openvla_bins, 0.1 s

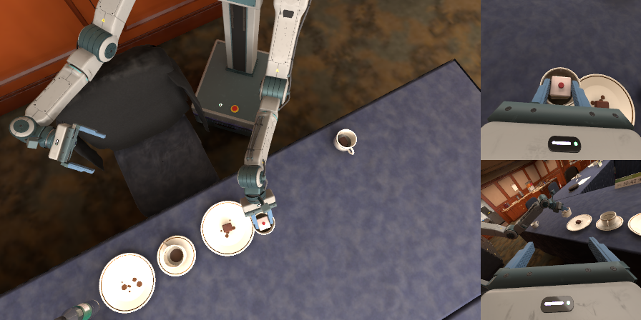R -463 -22 948, 93 34 18, -36 92 13, 110. L 81 220 1045, 23 80 55, -94 33 -8, 42. Camera 1929, -1 -26 -97

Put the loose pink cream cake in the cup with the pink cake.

128 128 128 128 128 128 255 110 127 133 129 128 129 101
